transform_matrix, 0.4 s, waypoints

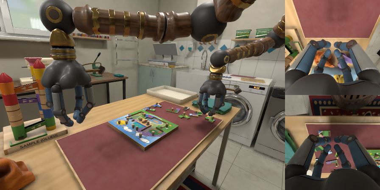R 327 -330 82, 1 0 -100, 84 54 1, 21, tips 0 -20 178, 21 0 179, 0 20 179, -20 0 178. L 657 246 181, 0 0 -100, -84 -54 0, 22, tips 0 20 179, 21 0 179, 0 -21 179, -21 0 179. Camera 261 460 388, 51 -80 -30, -84 -54 3
right matrix: -0.537 0.844 0.012 0.327 0.844 0.537 -0.001 -0.330 -0.008 0.010 -1.000 0.082; gripper: 0.021; thumb: 0.000 -0.020 0.178; index: 0.021 0.000 0.179; middle: 0.000 0.020 0.179; ring: -0.020 0.000 0.178
left matrix: 0.536 -0.845 0.001 0.657 -0.845 -0.536 -0.002 0.246 0.002 0.000 -1.000 0.181; gripper: 0.022; thumb: 0.000 0.020 0.179; index: 0.021 0.000 0.179; middle: 0.000 -0.021 0.179; ring: -0.021 0.000 0.179

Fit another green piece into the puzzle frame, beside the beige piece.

right matrix: -0.539 0.842 -0.002 0.304 0.842 0.539 -0.005 -0.371 -0.003 -0.004 -1.000 0.060; gripper: 0.022; index: 0.022 0.000 0.179; ring: -0.021 0.000 0.178
left matrix: 0.525 -0.851 -0.001 0.657 -0.851 -0.525 0.000 0.246 -0.001 0.001 -1.000 0.181; gripper: 0.021; thumb: 0.000 0.020 0.178
